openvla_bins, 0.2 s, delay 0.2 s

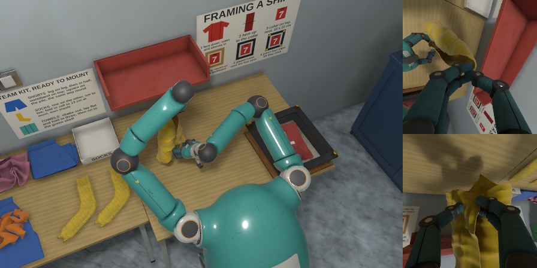R -89 56 1561, -48 -6 88, -77 52 -38, 21, tips 0 -19 145, 12 19 146, -12 19 147. L -112 -111 1375, -23 9 97, -49 -87 -3, 0, tips 0 -1 141, 12 -3 144, -12 -3 144. Base. Camera 1491, 1 -59 -81

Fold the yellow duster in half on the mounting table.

128 128 128 128 128 128 0 128 136 125 128 121 126 128 122 126 128 128 128 128 128 128 0 128 128 128 128 128 128 128 128 128 128 128 128
